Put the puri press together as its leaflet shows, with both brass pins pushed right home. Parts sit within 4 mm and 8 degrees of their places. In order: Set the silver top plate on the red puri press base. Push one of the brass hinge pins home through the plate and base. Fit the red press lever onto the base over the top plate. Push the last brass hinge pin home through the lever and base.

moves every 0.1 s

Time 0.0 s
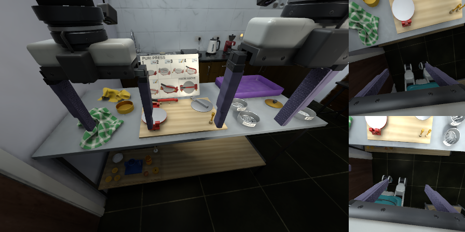C541 R539544296500600500600500505128e607491267 L466550298500600500600500506128e397502276

hold
B502500496
B506500487
B512500474
B518499461
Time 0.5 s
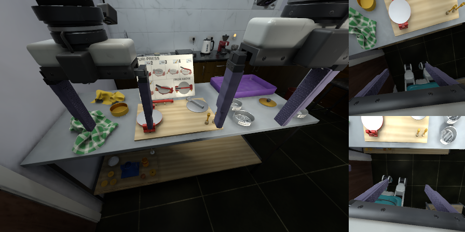C541 R539544296500600501600500505128e606491267 L466550298500600500600500505128e396502273

B523499449
L502500501 B527499440
R501500500 B531498433
B533498429
B534498426
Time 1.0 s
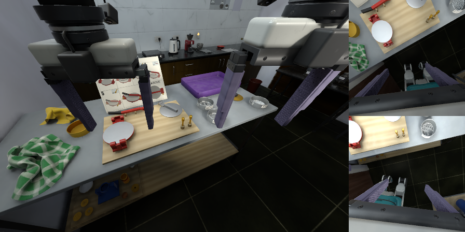C541 R539544296500600500600500505128e606491267 L466550298500600500600500506128e396502271

B534497425
R501500499 B533497428
B530498433
B527499440
R499499499 B523499449
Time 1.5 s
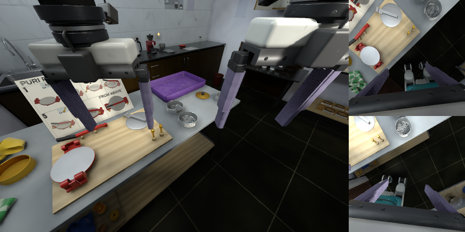C541 R539544296500600500600500505128e607491267 L466550298500600500600500506128e396502273

B518499460
R499500500 B512499473
L499500499 B506500486
hold
L498500499
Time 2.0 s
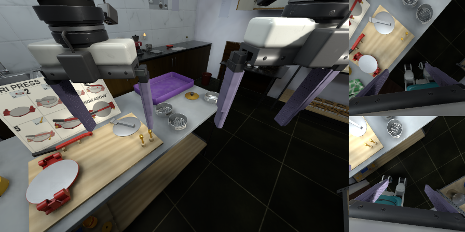C541 R539544296500600500600500505128e607491267 L466551298500600500600500506128e397502276

hold
hold
hold
hold
L494509511500504500460
L488518522500509500460
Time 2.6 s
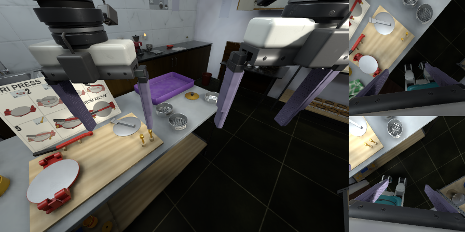C541 R539544296500600500600500505128e607491267 L465552300500600500600500503128e396503276

L485521526500513500460
L487519523500517500460
L488517521500518500460
L489515520501518500460
L489515520501519500477
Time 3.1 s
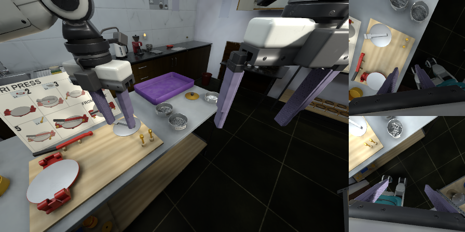C541 R539544296500600500600500505128e607491267 L458562313500600499596500473049e393512279

L489515520501519500500
L489515520500519500500e498509502
L489515520500518501500e499507502
L489515520501518501500
L489516519501519500500
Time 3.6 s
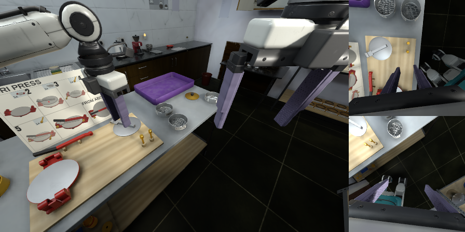C541 R539544296500600500600500505128e607491267 L452571324500600499581500441046e393518280

L489515520501519500500
L489515520500519500500
L489515520500519500500
L489515520501518500500
L489515520501518500500
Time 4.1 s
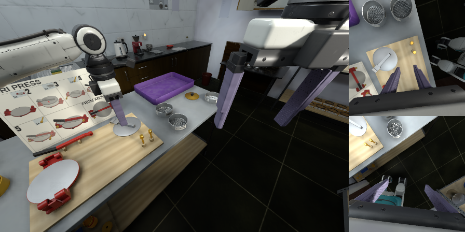C541 R539544296500600500600500505128e607491267 L445579334500600499555499416046e393524282

L489515520501519500500
L489516520501519501500
L490516519500519501500
L489515520500519500500e506503504
L489515520501518500500e506505505
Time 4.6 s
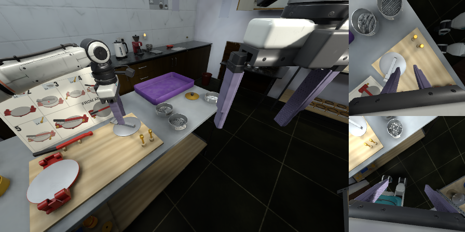C541 R539544296500600500600500505128e607491267 L439588345500600499522499402046e396528285

L489515519501518500500e507507506
L490516519501519500500
L489516520501519500500
L489517520501519500500
L488520522500518500500
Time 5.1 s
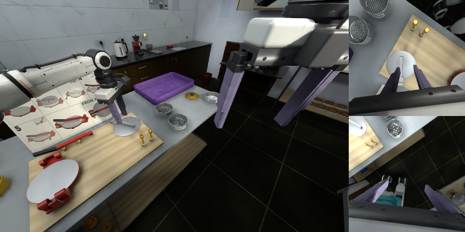C541 R539544296500600500600500505128e607491267 L434596355500600500490500400046e401532288

L488523522500516500500
L491524517501511500500
L494521511501505501500
L497512506
L499505502
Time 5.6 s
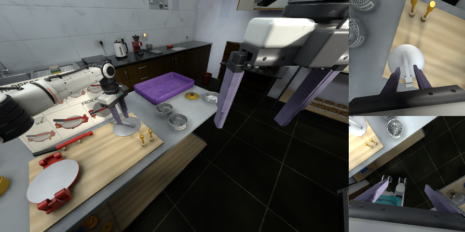C541 R539544296500600500600500505128e607491267 L429607364500600499470499405046e408538292

hold
hold
hold
L500508500
L500515500
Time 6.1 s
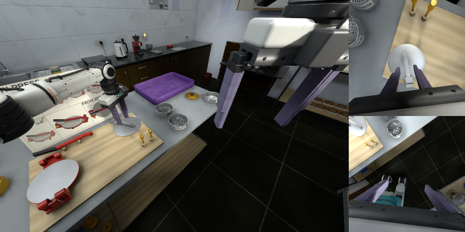C541 R539544296500600500600500505128e607491267 L429609364499600500470500405046e408539292

L500517499
L501513499
L500507500
L500503500
hold
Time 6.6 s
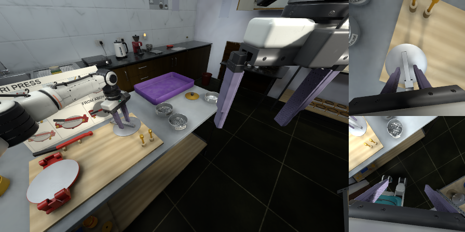C541 R539544296500600500600500505128e607491267 L429615364500600500470500405046e408542292

L500500500500500499460
L500499500500500499460
L500500500500500500460
L500500500
L500500500500500500460
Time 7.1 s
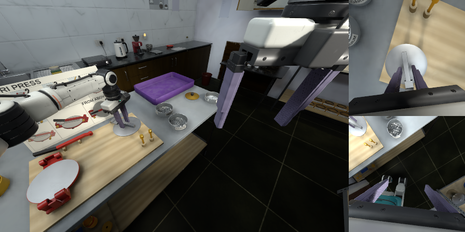C541 R539544296500600500600500505128e607491267 L429615364500600500470500405023e408542292

L500500500500500500477
hold
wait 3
L494488491500501500500e484491492
L488477480500502500500e469484485
L480472469501505500500
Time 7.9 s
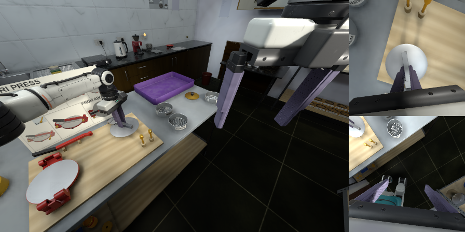C541 R539544296500600500600500505128e607491266 L426612359500600500469500405016e401539288

L476474458501509499500
L472480454500511499500
L472484453499511500500
L473487453499511500500
L473486453500511500500
